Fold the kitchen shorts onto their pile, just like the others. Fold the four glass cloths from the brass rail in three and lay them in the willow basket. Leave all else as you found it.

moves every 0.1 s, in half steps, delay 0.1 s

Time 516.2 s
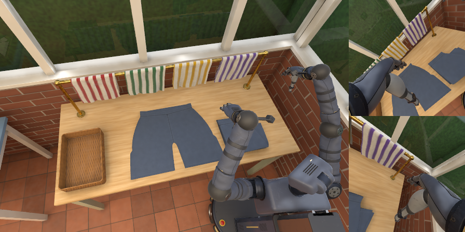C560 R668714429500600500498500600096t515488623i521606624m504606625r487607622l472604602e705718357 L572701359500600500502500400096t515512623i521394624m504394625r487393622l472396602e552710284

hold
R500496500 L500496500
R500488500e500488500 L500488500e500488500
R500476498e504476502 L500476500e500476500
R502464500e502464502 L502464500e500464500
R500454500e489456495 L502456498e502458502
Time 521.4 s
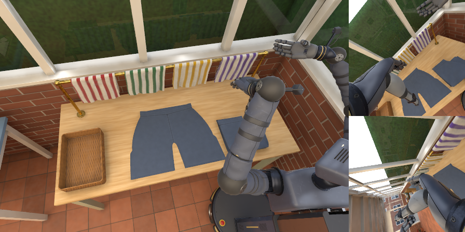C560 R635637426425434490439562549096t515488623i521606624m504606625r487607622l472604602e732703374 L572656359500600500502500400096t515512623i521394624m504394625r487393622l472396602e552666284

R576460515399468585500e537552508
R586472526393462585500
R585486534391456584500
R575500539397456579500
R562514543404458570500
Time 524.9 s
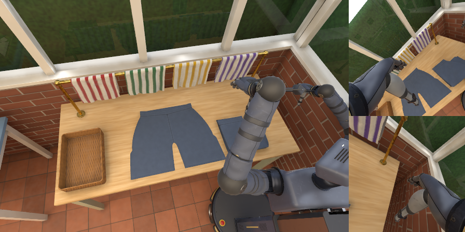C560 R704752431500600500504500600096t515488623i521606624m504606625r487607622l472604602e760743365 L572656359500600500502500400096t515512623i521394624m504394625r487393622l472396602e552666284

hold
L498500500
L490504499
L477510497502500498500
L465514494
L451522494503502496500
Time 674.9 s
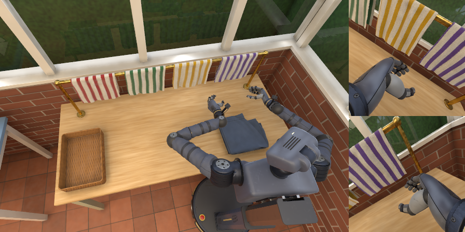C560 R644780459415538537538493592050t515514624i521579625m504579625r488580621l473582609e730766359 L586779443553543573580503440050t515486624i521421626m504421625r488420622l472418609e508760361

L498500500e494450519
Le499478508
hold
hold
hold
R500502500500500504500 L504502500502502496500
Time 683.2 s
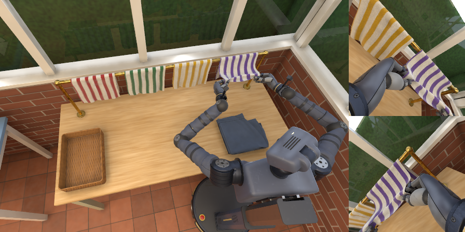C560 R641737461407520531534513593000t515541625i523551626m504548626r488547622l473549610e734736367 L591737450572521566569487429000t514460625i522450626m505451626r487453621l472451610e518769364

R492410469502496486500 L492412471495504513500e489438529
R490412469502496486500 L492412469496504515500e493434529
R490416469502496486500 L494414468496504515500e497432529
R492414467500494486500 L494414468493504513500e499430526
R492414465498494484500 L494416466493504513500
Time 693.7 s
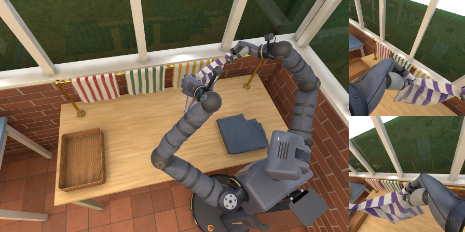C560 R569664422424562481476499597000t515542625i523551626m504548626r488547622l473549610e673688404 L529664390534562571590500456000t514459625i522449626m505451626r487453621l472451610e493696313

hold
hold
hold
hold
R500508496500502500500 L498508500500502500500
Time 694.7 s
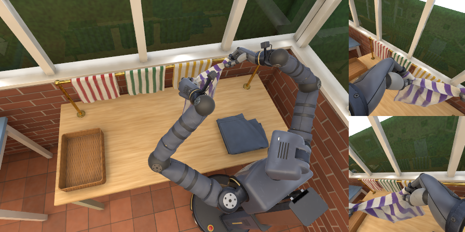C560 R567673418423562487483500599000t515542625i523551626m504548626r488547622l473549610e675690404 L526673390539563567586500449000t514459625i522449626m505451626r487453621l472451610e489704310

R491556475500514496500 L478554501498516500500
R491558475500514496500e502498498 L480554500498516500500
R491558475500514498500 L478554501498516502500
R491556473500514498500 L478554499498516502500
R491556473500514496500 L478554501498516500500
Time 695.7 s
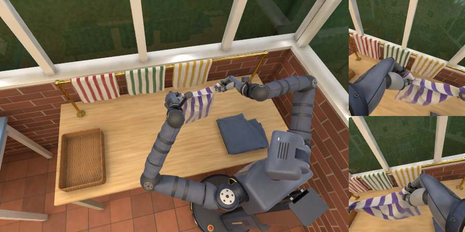C560 R562706405425566508511500599000t515542625i523551626m504547626r488547622l473549610e669689405 L514703390556566550567500425000t514459625i522449626m505451626r487453621l472451610e480728295

R491550477500514498500e466492500 L480548498498514500500
R491544479500512498500e466496500 L482542500500512502500
R494532485500508498500 L486530502500508502500
R499522490500506498500 L492520501498506500500
R502512496 L496510500
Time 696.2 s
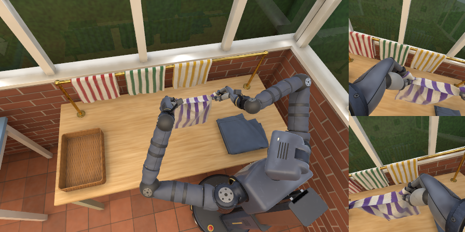C560 R560715401427567515520500598000t515542625i523551626m504547626r488547622l473549610e661688405 L511712390560567544560499420000t514459625i522449626m505451626r487453621l472451610e479734291

hold
L500500498
hold
hold
hold
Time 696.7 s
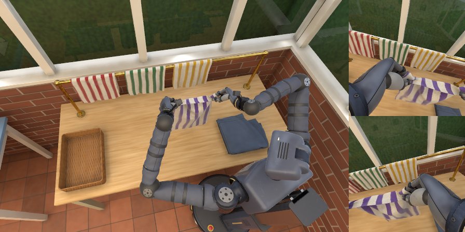C560 R560715401427567515520500598000t515542625i523551626m504547626r488547622l473549610e661688405 L511712389560567544560499420000t514459625i522449626m505451626r487453621l472451610e479735290

hold
hold
hold
hold
hold
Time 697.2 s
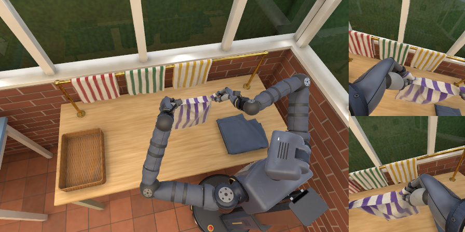C560 R560715401427567515520500598000t515542625i523551626m504547626r488547622l473549610e661688405 L511712389560567544560499420000t514459625i522449626m505451626r487453621l472451610e479735290

R500506504 L499504506
R497512510 L497512512
R496520521 L496520521
R495526527 L495526527
R496530533 L494530531
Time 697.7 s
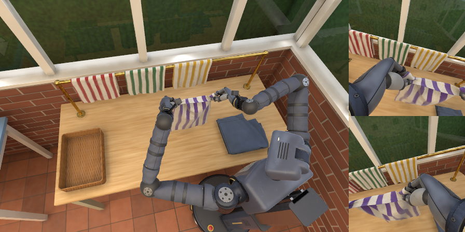C560 R559720405427567514520500598000t515542625i523551626m504547626r488547622l473549610e661691407 L510717394560567544560499420000t514459625i522449626m505451626r487453621l472451610e480737292

R494534535500500498500 L492534535500500502500
R494536535e503520510 L492538537
R494538537e503518508 L492538537
R492536537500502500500 L492536535
R494536537 L492536537
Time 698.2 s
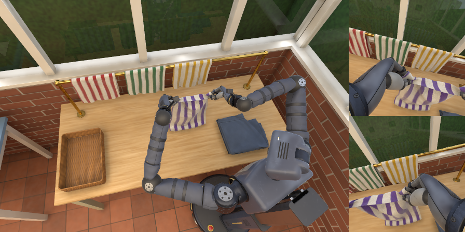C560 R557730415428568515520500598000t515542625i523551626m504547626r488547622l473549610e662697410 L508727404559567544560500420000t514459625i522449626m505451626r487453621l472451610e481741297

R494538537 L494536537500502502500
R494538537 L492538537
R494536537500500498500 L492536537
R492536537 L492536535498498500500
R492536535e499518506 L492536535
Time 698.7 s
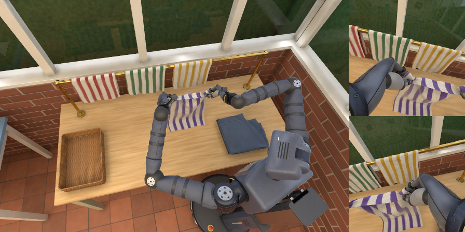C560 R556739424429569515520500598000t515542625i523551626m504547626r488547622l473549610e662704413 L506736413559568543559500419000t514459625i522449626m505451626r487453621l472451610e484745303

R494536535e501520506 L492536537
R494536537e501520506 L492538537500500502500
R494536537 L492536537
R494536537500500498500 L492536537
R494536537 L492536537500500500500
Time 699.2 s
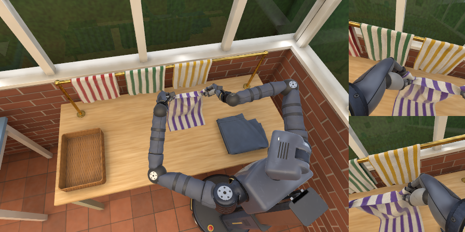C560 R554749434429569514520500598000t515542625i523551626m504547626r488547622l473549610e661709414 L504746424559569543559500419000t514459625i522449626m505451626r487453621l472451610e487748310

R492536537 L492536535
R494536535500502500500 L492536535
R494532531e492514503 L494534533
R495528527 L493528527500500502500
R496520521 L494520521
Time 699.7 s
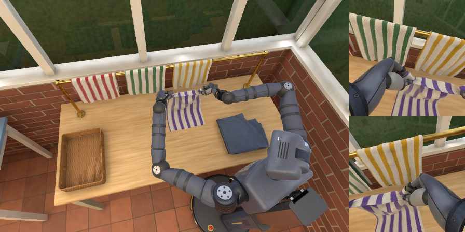C560 R552758443429569515521500598000t515542625i523551626m504547626r488547622l473549610e660715415 L502756433559569542559500419000t514459625i522449626m505451626r487453621l472451610e491751316

R500516514 L498512514
L499506506
R500500502
R500498500
hold
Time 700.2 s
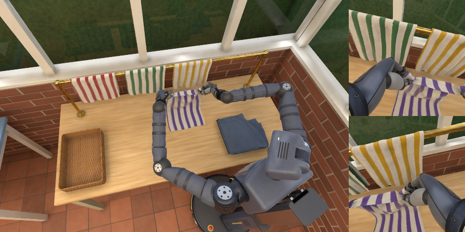C560 R551760445429569515521500598000t515542625i523551626m504547626r488547622l473549610e659716416 L502757434558569542559500419000t514459625i522449626m505451626r487453621l472451610e492752318

R502500500500500498500
hold
R500498500
hold
hold
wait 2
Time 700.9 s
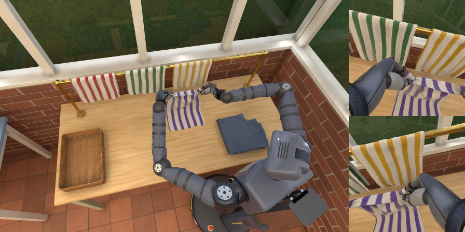C560 R551760445430570515521500598000t515542625i523551626m504547626r488547622l473549610e659716415 L502757435558569542559500419000t514459625i522449626m505451626r487453621l472451610e492752318

R503500492 L501500492
R506502481 L504500481
R509502471 L506502469498500502500e484500472
R509504461500500498500 L507506461
R509508455e496492498 L509508455
R510512450500500498500 L510512450498500500500
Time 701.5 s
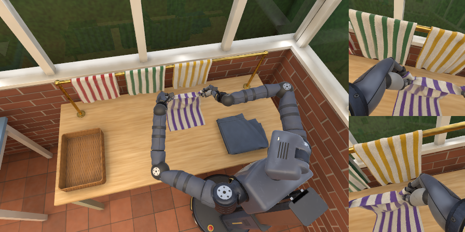C560 R553761437430570515521500598000t515542625i523551626m504547626r488547622l473549610e660715415 L504759426558570542559500419000t514459625i522449626m505451626r487453621l472451610e488753310

R510516452500500496500 L510516452498502502500
R511520454500498496500 L511520454498502502500
R509526459500498496500 L509526459497502504500
R509530461500498496500 L509532461
R508536463499498494500e488508501 L507538461496502502500
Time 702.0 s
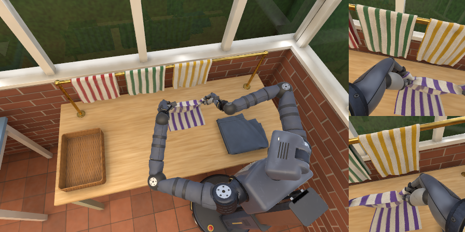C560 R556767425432572514520500598000t515542625i523551626m504547626r488547622l473549610e658718416 L507765415556572540558500419000t514459625i522449626m505451626r487453621l472451610e485756299

R508540463499498494500 L508540463496502502500
R508542463498498496500e490528503 L508542465498504504500
R508544465498498496500e495550505 L508544465498504504500
R508544465500498496500e495556505 L508546465497502504500
R508542465499498494500e492556501 L508544465497502504500e500502480
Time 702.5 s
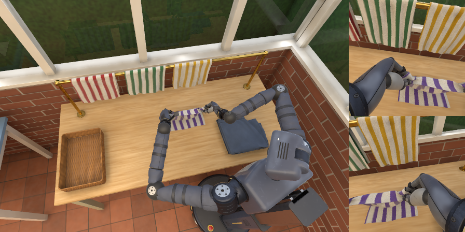C560 R557778416435575512518500598000t515542625i523551626m504547626r488547622l473549610e655727417 L508775406555575538557500418000t514459625i522449626m505451626r487453621l472451610e485759288

R508540463499498494500e492554499 L508542463497502504500e498504464
R508540463499498492500e492552497 L507542461497502504500e498504464
R508536463499496492500 L508538463495504507500
R508536463499496490500 L508538463495504509500
R508534463499496488500 L510536463493506511500
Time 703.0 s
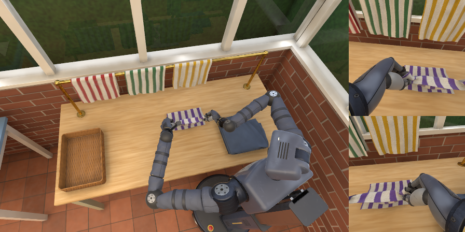C560 R560789405440580509516500599000t515542625i523551626m504547626r488547622l473549610e652738416 L511788395551580533555500416000t514459625i522449626m505451626r487453621l472451610e484760279

R508534463499496488500 L508538463493506509500
R508536463499496488500 L508538463493504509500
R508536463499494488500 L508538463493504509500
R508536465499494488500e479512496 L508538465493504511500
R508536467499496488500e475510495 L508540467493506511500
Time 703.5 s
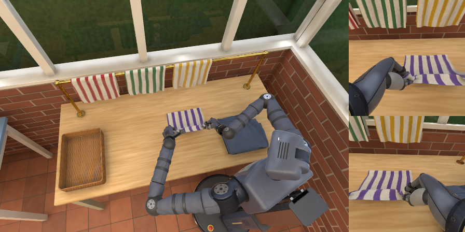C560 R561798396448585506511500599000t515542625i523551626m504547625r488547622l473549610e645743414 L513797386546585527551500414000t514459625i522449626m505451626r487453621l472451610e484760272

R508538467498496486500e473514493 L506540467493506513500
R506538467498494484500e473516491 L506540469493506513500
R507534471498494484500e475514491 L505538471493504513500
R505528477498496486500e479512492 L505532475493504513500
R506522483499496490500e483510492 L502526482495504511500
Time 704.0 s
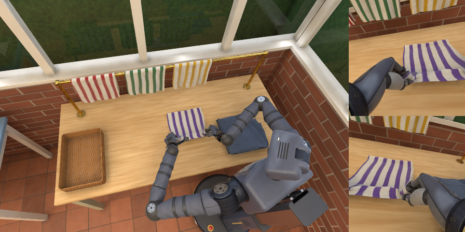C560 R563808387459591503507500600000t516542625i523551626m504546625r488547622l473549610e638747412 L515808377537591520547500412000t514459625i522449626m505451626r487453621l472451610e485761268

R505516489499498494500e489506495 L501518488495504507500
R503508494500498496500 L499508494
hold
R502500502
hold
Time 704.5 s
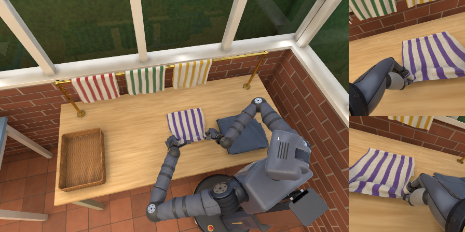C560 R564811385463593501505500600000t516542625i523551626m504546625r488547622l473549610e637748412 L515811375534593517545499411000t514459625i522449626m505451626r487453621l472451610e485761268

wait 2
R502500498t501518493i497488496m500496498 L498500496t503482493i498511496m500505497
R503502494t500507497i498498499m500506500r499509501l498507501 L499502490t502493496i499502499m499496499r499491502l498493501
R507504489t499486500i498516501m499526503r498525502l497521502 L499504488t501514500i500482502m499482501r499479502l497479502
R511502489t499473500i499527501m500532501r499534501l499529501 L496502486t501528500i500473501m500472500r499471501l500468500
R511500489t500469500i499528499r500522499l502527498 L494500485t501529500i499468499r500474499l501475499
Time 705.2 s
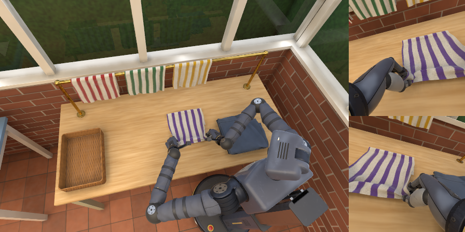C560 R565812383463593502505500600031t515525625i522569627m504573627r486575624l470573612e636749411 L515812372534593517545500411031t515477625i522432629m504430626r486429623l470425611e485760265

R511500489t500480499i499516498m501512497r502509498 L494498485t500519500i499480497m501487499r501485499
R515500488t500492499i499509498m500507498r501505498l501508498 L492498485t500507499m500491499r501492499l501494498
R517496490m500504499 L490498483i500498500
R521494491r500504500l500501500 L484496484m500496500
R523494493 L480494484
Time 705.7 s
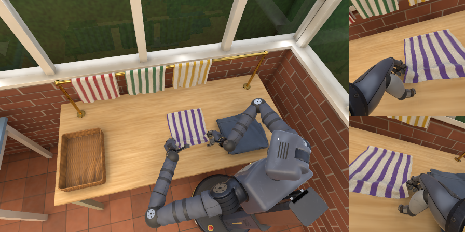C560 R570811380463593502505500600056t515511624i521583625m504582625r487583621l472585609e638750411 L512811368534593517545500411056t515489624i521418626m504418625r487417622l472416609e485756261

R526490495e513492505 L478490487
R524488497e513488507 L478488488
R516486500502498498500 L485486492500502502500
R508488501501496494500 L494486497499504506500
R504484502501492490500 L496482500497508510500
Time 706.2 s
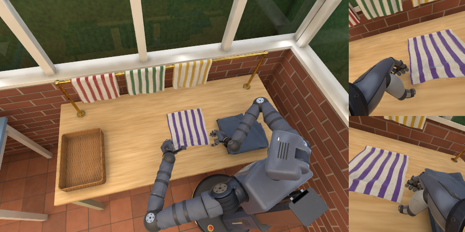C560 R574808380464593502504500600056t515511624i521583625m504582625r487583622l472585609e640747413 L508808365532593516544500410056t515489624i521418626m504418625r487417622l472416609e484752258

R502478504501488488500 L494478503495512513500
R502474504500484486500 L496476502494516515500
R502474504502484482500 L498474502494516515500
R502474504502484482500 L500474502494516517500
R498478504502482482500e494462503 L500478504494518517500
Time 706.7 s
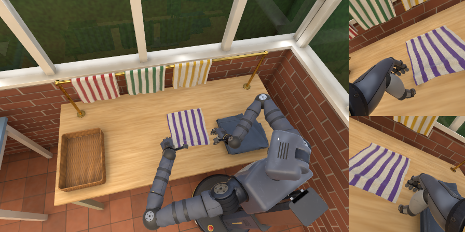C560 R575801380480598499488499599056t515511624i521583625m504582625r487583622l472585609e640739414 L506801366519598507530501405056t515489624i521418626m504418625r487417622l472416609e483751261

R498484504502482482500e494462503 L501482506494518517500
R497486506502484482500 L501486508494516517500
R494490517 L502490520
R490492531 L502494536
R486494550 L504494554
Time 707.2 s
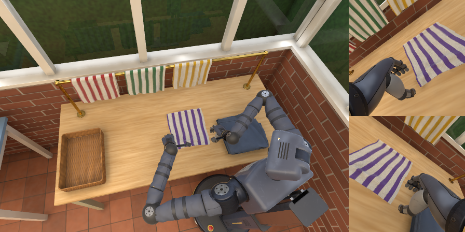C560 R574798385490599498479500598056t515511624i521583625m504582625r487583622l472585609e641733415 L506799371511599502521500402056t515489624i521418626m504418625r487417622l472416609e482752268

R480496565 L506494570
R477496573e527484505 L507496578
R477496573e523484503 L508498580e508518580
R476502565500500500500e517490504 L507502574
R477508557 L506508564
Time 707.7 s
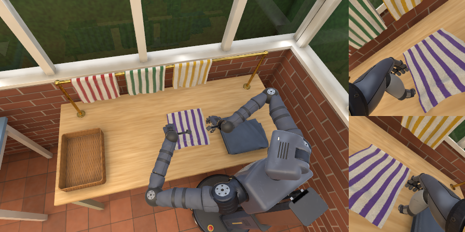C560 R568798402490599498480500598056t515511624i521583625m504582625r487583622l472585609e647729416 L508798390511599502521499402056t515489624i521418626m504418625r487417622l472416609e484758288

R477518547 L504518552
R480524537 L503526542
R483524526 L504524532
R488518520 L502518520
R495510509 L501510510
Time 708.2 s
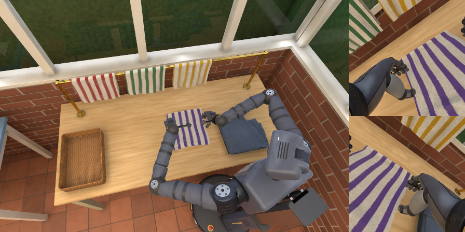C560 R563804412490599498479500598056t515511624i521583625m504582625r487583622l472585609e646733416 L509804400511599502521499402056t515489624i521418626m504418625r487417622l472416609e487762298

hold
hold
R500500500
hold
R498504500 L500502500
R498508500502500500500 L500508500500502502500
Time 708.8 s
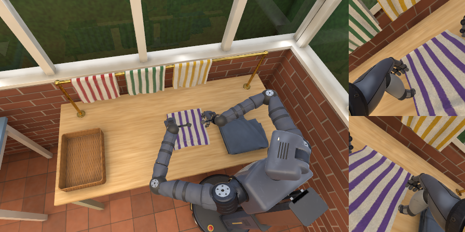C560 R563804412490599498480500598056t515511624i521583625m504582625r487583622l472585609e646733416 L509804401511599502521500402056t515489624i521418626m504418625r487417622l472416609e488762298

R498514500 L500514500502500502500
R498518500502500500500 L500518500
R498522500504500500500 L498522500502500502500
R498524500e490510497 L498524502
R496526500504500500500e490512497 L498526502504500502500
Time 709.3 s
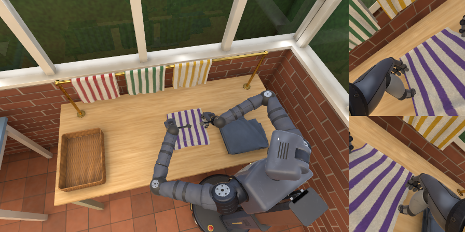C560 R563809412490600500480498598056t515511624i521583625m504582625r487583622l472585609e644736415 L509809401509599504521502402056t515489624i521418626m504418625r487417622l472416609e489765297

R496526500e485512496 L498528502
R496524500504500500500 L500526500502500502500
R498520500 L500520500502500502500
R498514500 L500514500502500502500
R500510500 L500510500
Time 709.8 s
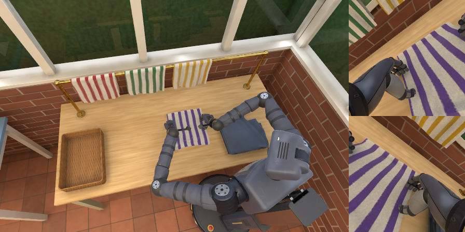C560 R562815413490600503480495598056t515511624i521583625m504582625r487583622l472585609e642739414 L509815401508599506521504402056t515489624i521418626m504418625r487417622l472416609e490767296

R500506500
hold
R500504500502500500500
hold
Lt500500501
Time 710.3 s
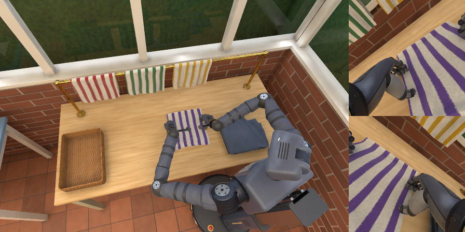C560 R562816413490599503480495598056t515511624i521583625m504582625r487583622l472585609e641739414 L509816401508599507521505402056t515489624i521418626m504418625r487417622l472416609e490767296

Rt500505500i500495500m500496500r500496500l500495500 Lt500495501i500503500m500504500r500504500l501506500
Rt500506500m500495500r500495500 Li500504499m500505500r500505500l501507500
Ri500495500m500495500r500495500l500495500 L498506500t500495500m500505500r500505500l500507500
Rt500505500i500496500m500495500r500495500l500495500 Li500505500m500505500r500505500l500506500
Ri500496500m500495500r500495500l500495500 Lt500496499i500505500m500505500r500505500l500506500
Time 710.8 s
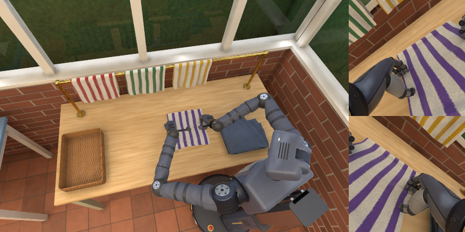C560 R562816412490599503479495598046t515516624i521577625m504577625r487577622l472578609e641740414 L509815401508599506521505402048t515486625i521422625m504423625r487423622l472424609e490767296

Rt500504500i500496500m500495500r500495500l500495500 Lt500495500m500505500r500505500l500506500
Rt500504500i500496500m500495500r500495500l500495500 Lt500495500i500505500m500505500r500506500l500506500
Ri500496500m500495500r500495500l500495500 Lt500495500i500505500m500505500r500506500l500505500
Rt500504500i500496500m500495500r500495500l500495500 Lt500495500m500505500r500506500l500505500
Rt500504500i500496500m500495500r500495500l500495500 Lt500494500i500505500m500505500r500506500l500505500
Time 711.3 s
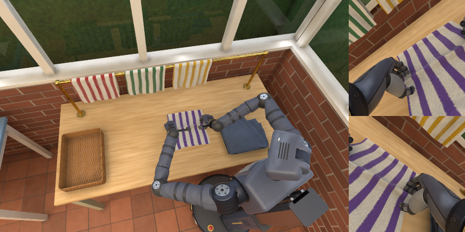C560 R562816412490599503479495598035t515519624i521570625m504569625r487569622l472570609e641740414 L509816401508599506521505402034t515480625i521431625m504431625r487433622l472434609e490767296

Rt500504500i500497500m500495500r500495500l500495500 Lt500494500i500505500m500505500r500506500l500504500
Rt500504500i500496500m500495500r500495500l500495500 Lt500494500m500505500r500506500l500504500
Rt500504500m500495500r500494500l500495500 Lt500494500i500505500m500505500r500506500l500504500
Rt500505500i500497500m500495500r500494500l500495500 Lt500494500i500505500m500505500r500506500l500504500
Ri500497500m500495500r500494500l500495500 Lt500493500i500505500m500505500r500506500l500504500
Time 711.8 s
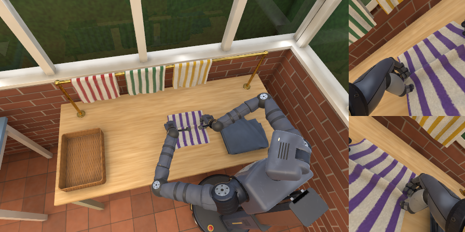C560 R562816413490599504480494598024t515524624i521565625m504561625r487560622l472562609e641740414 L509816401508599507521505402019t515473625i521438625m504439625r487442622l472440609e490767296

Rt500505500i500497500m500495500r500494500l500495500 Lt500493500i500505500m500505500r500506500l500504500
Rt500505500i500496500m500495500r500494500l500495500 Lt500493500i500505500m500505500r500506500l500504500
Rt500505500i500496500m500496500r500494500l501495500 Lt500493499i500505500m500505500r500506500l500504500
Rt499506500i500496500m500495500r500494500l501495500 L500506500t500493499i500505500m500505500r500506499l500504500
Rt499506500i500496500m500495500r500494500l500495500 Lt500493500i500505500m500505500l501504500
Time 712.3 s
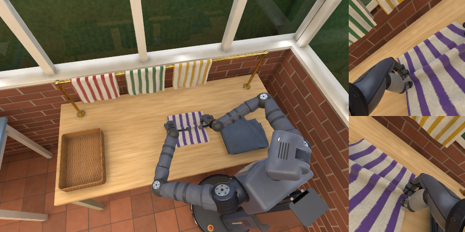C560 R562816413490599504480494598014t516529625i521560625m504556625r487552622l473555609e641740414 L509816402508599507521505402005t515465625i521444626m504445625r487450622l472446609e490767296

Rt499507500i500496500m500495500r500495499l500495500 Li500506500m500505500l501505500
Rt500507499i500496500m500495500l500496500 Lt500493499i500507499m499500500
Rt500508499i500496500m500495500 Lt500495498m500501499l500503500
Rt500509499i500496500m500495500 Lt501486495i500507497m500504498
Ri500496500m500500499 Lt502478493i499511496m501506498
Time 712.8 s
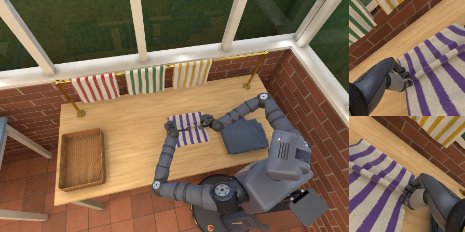C560 R561815413490599504479494598003t515534625i521554625m504550626r487547621l472549609e641739414 L509815402508599507521505402001t515464625i521448626m504447625r487453621l472451609e490768296

Rt500503499i500495500m500500499 Lt502472489i499513494m500508497
Ri500495499m500500499 Lt502473490
Ri500494499 Li498514494
Rt500512497m500498499
Rt501521494i499493497m501496498
Rt502527490i499489495m501494497
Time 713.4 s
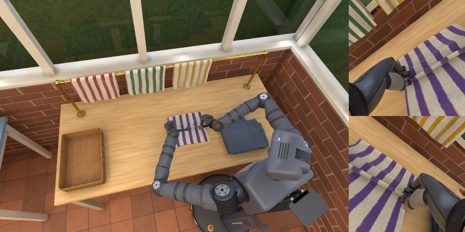C560 R561815413490599504479494598001t516535625i521551626m504552625r487547621l472549609e641740414 L509815401508599507521505402000t515461625i523448626m503448625r487453621l472451609e490768296

hold
hold
hold
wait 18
R500502502 L498502498
R500496502 L498498498
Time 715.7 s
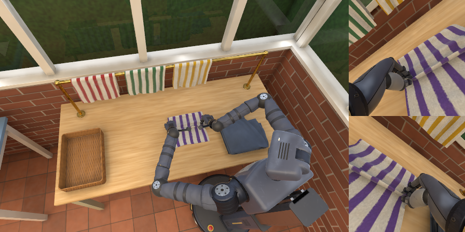C560 R561815412490599504479494598000t516537625i523551626m504552625r487547621l472549609e641739414 L509815401508599507521505402000t514461625i523448626m503447625r487453621l472451609e490767296

R500488502i497488495 L496490498
R502480502 L498482500
R502474500 L500474500
R502472500 L500470500
R500470500 L498468500
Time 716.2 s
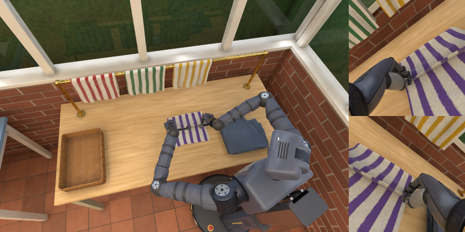C560 R562810413490599504480494598000t515537625i521553626m504551625r487547621l472549609e643737415 L509810401508599507521505402000t514460625i523448626m503447626r487453621l472451609e489766296

R500470500e502480502 L498470500
R502474500e502480502 L498472500
R502478502e502480502 L500476500
R502482502e500488500 L500484498
R500488500 L500488500
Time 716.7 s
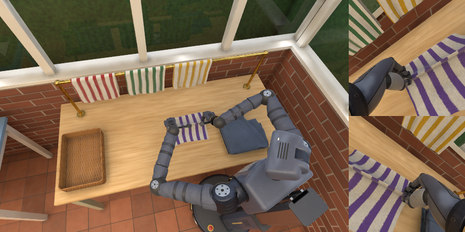C560 R562803413490599504480494598000t515537625i521553626m504551625r487547621l472549609e643732415 L508803401508599507521505402000t514460625i523448626m503447626r487453621l472451609e488763297

R500494500 L500494500
hold
hold
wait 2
R502496500 L498496500
R502492500 L498492500
